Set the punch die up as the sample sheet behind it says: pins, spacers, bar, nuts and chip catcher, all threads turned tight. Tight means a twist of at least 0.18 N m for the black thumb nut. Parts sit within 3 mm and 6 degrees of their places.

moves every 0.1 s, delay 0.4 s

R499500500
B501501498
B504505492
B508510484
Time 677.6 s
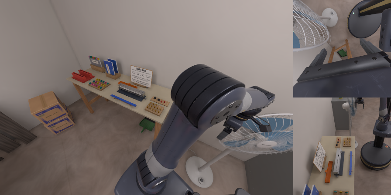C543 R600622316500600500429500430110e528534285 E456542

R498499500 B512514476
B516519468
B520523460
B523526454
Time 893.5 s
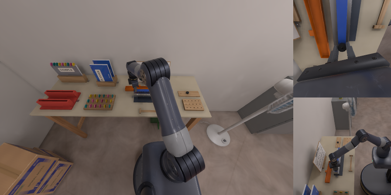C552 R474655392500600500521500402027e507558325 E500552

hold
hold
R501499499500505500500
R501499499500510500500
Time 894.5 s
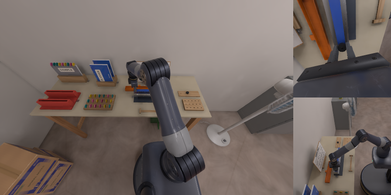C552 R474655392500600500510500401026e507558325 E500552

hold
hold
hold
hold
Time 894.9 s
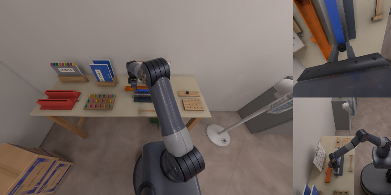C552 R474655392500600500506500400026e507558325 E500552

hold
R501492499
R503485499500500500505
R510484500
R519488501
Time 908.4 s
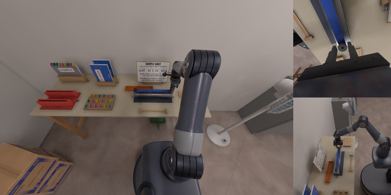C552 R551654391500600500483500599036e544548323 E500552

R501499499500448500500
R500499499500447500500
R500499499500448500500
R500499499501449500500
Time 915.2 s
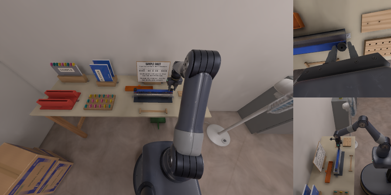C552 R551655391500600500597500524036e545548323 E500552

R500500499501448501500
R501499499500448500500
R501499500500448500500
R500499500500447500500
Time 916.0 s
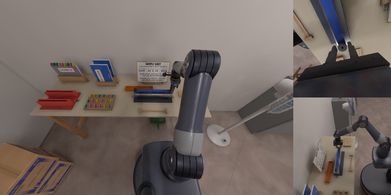C552 R551655392500600500484500599036e545548323 E500552

R501500499501448501500
R500499499500448500500
R500499499500448500500
R500499499500447500500
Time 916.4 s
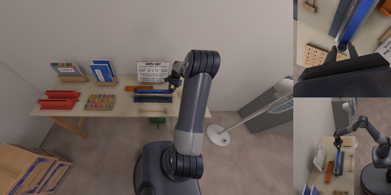C552 R551655392500600500419500558036e544548323 E500552

R501499499500448500500
R500499499500448500500
R500500499501448500500
R500500499501448500500
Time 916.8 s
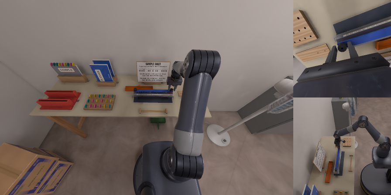C552 R551655391499600500401499485036e545548323 E500552

R500499499500448500500
R500499499500447500500
R501499499500447500500
R501499499501448500500
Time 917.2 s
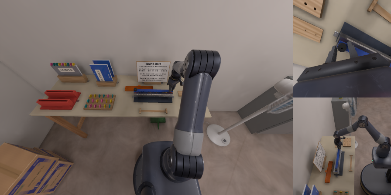C552 R551655391500600500441500419036e545548323 E500552

R500499499501448500500
R500499499500448500500
R500500499500448500500
R500500499500450500500
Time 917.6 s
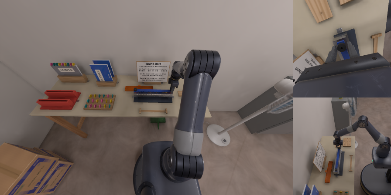C552 R551655391500600500516500401036e545548323 E500552

R500500499500462500500
R500500499501476500500
R501499499501488500500
R501499499
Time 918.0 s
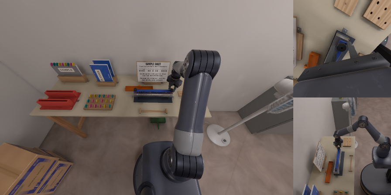C552 R551655391500600500580500440036e544548323 E500552

hold
hold
R500499499500501500481
hold
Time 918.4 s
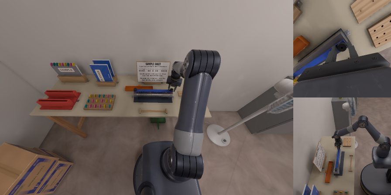C552 R551655391500600500595500469036e544548323 E500552

hold
hold
R501499499500502500500
R501499499500513500500
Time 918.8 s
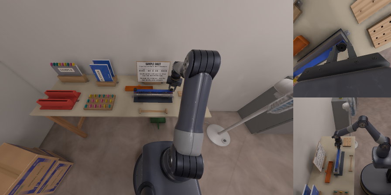C552 R551655391500600500595500468027e544548323 E500552

R501499499500527500500
R501499499500540500500
R501499499500548500500
R501499499500552500500
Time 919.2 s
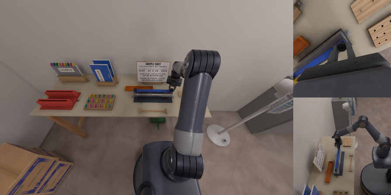C552 R551655391500600500592500461027e544548323 E500552

R501499499500553501500
R501499499500553501500
R502499498500553500500
R502499498499553500500
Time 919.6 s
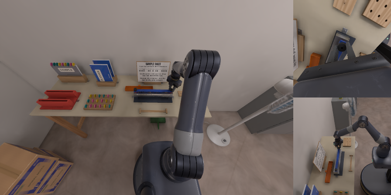C552 R551655391500600500548500412027e544548323 E500552

R502499498499553500500
R502499498499553500500
R502499497499553500500
R501499497499553500500
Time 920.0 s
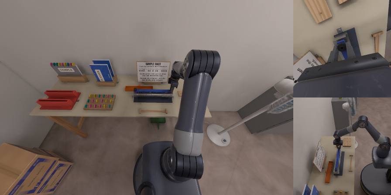C552 R551655392500600500472500404027e545548323 E500552

R501499497499553500500
R501499497499553501500
R501499497499553501500
R501499497499553501500
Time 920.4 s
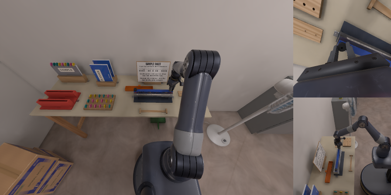C552 R551655392500600501413500452027e545548323 E500552

R500499497499553501500
R500499497499553501500
R500499497499553501500
R500499497499553501500
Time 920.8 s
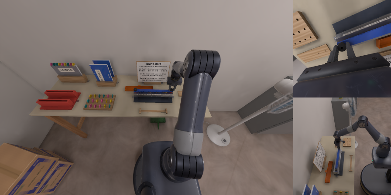C552 R551655392500600501404500527027e545548323 E500552

R500499497500553501500
R499499497500553501500
R499499498500553501500
R499499498500553501500
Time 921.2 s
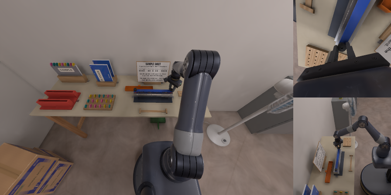C552 R551655392500600500451500587027e544548323 E500552

R499499498500553501500
R499498498500553500500
R499498499499553500500
R499498499500553501500
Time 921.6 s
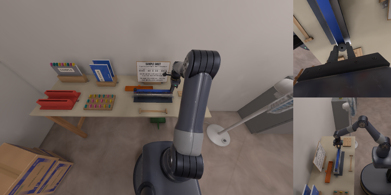C552 R551655391500600500527500596027e545548323 E500552

R500498499500550501500
R500498499500538500500
R500498499500525500510
R500498499500512500500
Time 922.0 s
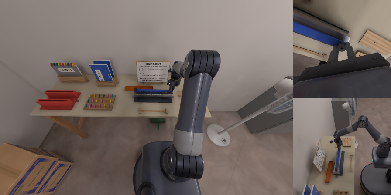C552 R551655391500600500588500548027e544548323 E500552

hold
hold
R500500499500498501500
R500500499500487501500
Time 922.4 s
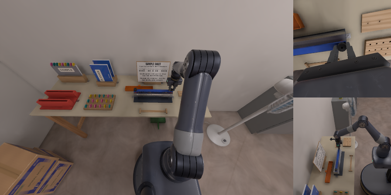C552 R551655391500600501600500510036e544548323 E500552

R501500499500473500500
R501499499500460499500
R500499499500452500500
R500499499500448500500
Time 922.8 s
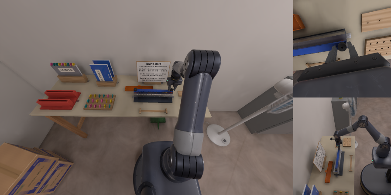C552 R551655391499600500599501517037e545548323 E500552

R500500499500448500500
R500499499500448500500
R500499499501448501500
R500499499501448501500
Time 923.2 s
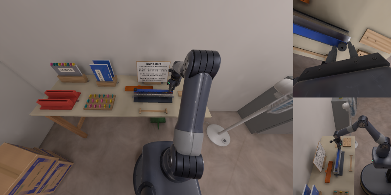C552 R551655391500600500566500575037e545548323 E500552

R501499499500448500500
R501499499500448500500
R500500499500447500500
R500500499501447500500
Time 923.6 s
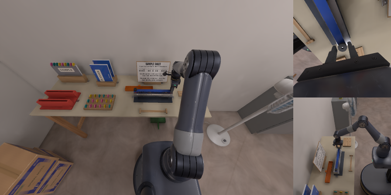C552 R551655391499600500494500600037e545548323 E500552

R500499499501448500500
R501499499500448500500
R500499499500448500500
R500499500500448500500
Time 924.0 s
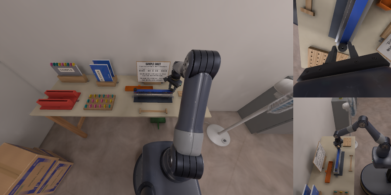C552 R551655391500600500425500566037e545548323 E500552

R500499499500447500500
R500500499500447500500
R500499499501448500500
R501499499501448500500
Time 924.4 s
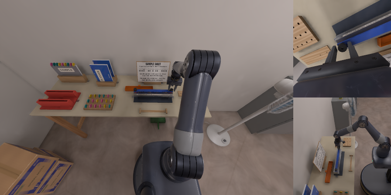C552 R551655391500600500400500495037e545548323 E500552

R501499499500448500500
R500500499500448500500
R500500499500448500500
R500499499501448500500
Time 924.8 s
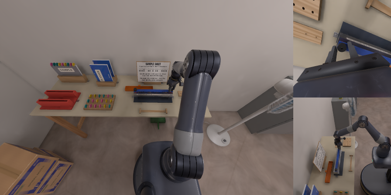C552 R551655391500600500433500426037e545548323 E500552

R500499499501447500500
R500499499500448500500
R501499499500448500500
R501499500500448500500
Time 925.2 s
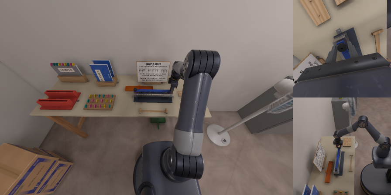C552 R551655391500600500505500400037e545548323 E500552

R500499499500450500500
R500500499500462500500
R500500499501476500500
R500500499501488500500
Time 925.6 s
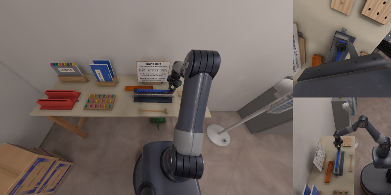C552 R551655391500600500574500433037e545548323 E500552

hold
hold
R501499499500500501480
hold
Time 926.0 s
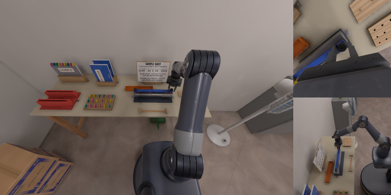C552 R551655391500600500595500468037e544548323 E500552

hold
hold
R501500499500503499500
R501500499500514499500
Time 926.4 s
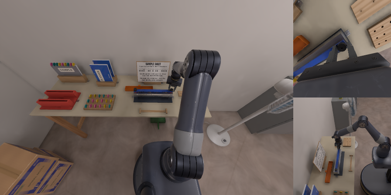C552 R551655391499600500595501469027e545548323 E500552

R501500499500527500500
R501500499499540500500
R501500499499548500500
R501500499499552500500
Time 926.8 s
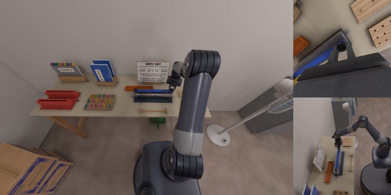C552 R551655391500600500592501460026e545548323 E500552

R501500499499553500500
R501500499499552500500
R502500498499552499500
R502500498499553500500
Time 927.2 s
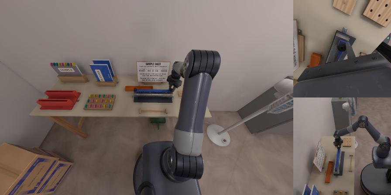C552 R551655392499600500547501412026e545548323 E500552

R502499498499553500500
R502499498499552500500
R501499497499552500500
R501499497499553500500
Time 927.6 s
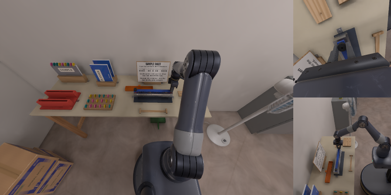C552 R551655392499600501471501404026e545548323 E500552

R501499497499552501500
R501499497499552501500
R501499497499553501500
R501499497499553501500
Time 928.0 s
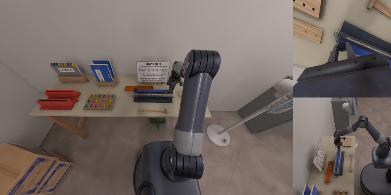C552 R551655392500600501412501452026e545548323 E500552

R500499497499553501500
R500499497499552501500
R500499497499553501500
R500499497499553501500
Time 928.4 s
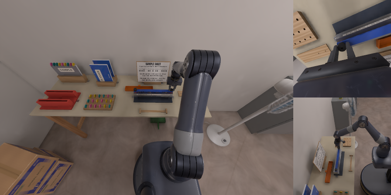C552 R551655392500600501404500528026e545548323 E500552

R500499497499553500500
R500499497499553500500
R500499498499552500500
R499499498499552500500
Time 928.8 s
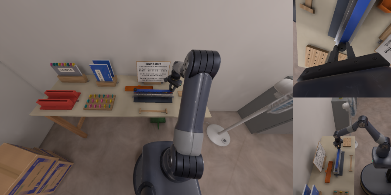C552 R551655392500600501451499587026e545548323 E500552

R499499498499552501500
R499499498500552501500
R500499498499552500500
R500499499499552500500
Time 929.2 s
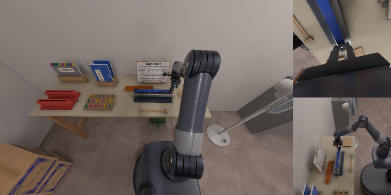C552 R551655392500600500527500596026e545548323 E500552

R500499499500551501500
R500499499500539501500
R500499499500524500510
R500499499500512500500
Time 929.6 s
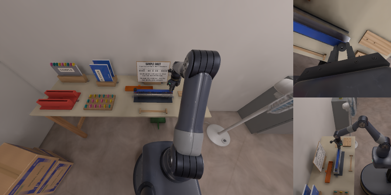C552 R551655391500600500587500549026e544548323 E500552

hold
hold
R500499499500498501500
R500499499500486500500
